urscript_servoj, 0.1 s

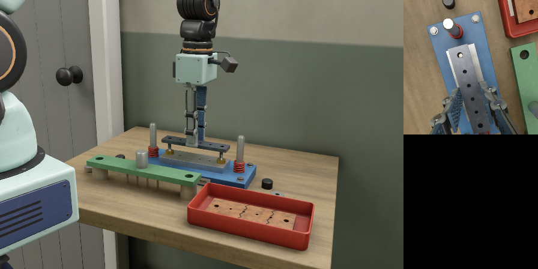R joints 1 25 1 115 -1 40 73, 464 -2 95, 0 -1 -100, -95 -31 0, 32. Torso joints 383. Base. Camera -134 -499 355, 74 59 -31, 63 -77 3
servoj([0.0155, 0.4297, 0.0176, 2.0121, -0.0192, 0.6965, 1.2685])
rq_move(197)
set_torso([0.383])
set_base([0.000, 0.000, 0.0000])

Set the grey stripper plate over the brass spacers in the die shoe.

servoj([0.0158, 0.4444, 0.0181, 2.0170, -0.0204, 0.6763, 1.2627])
rq_move(255)
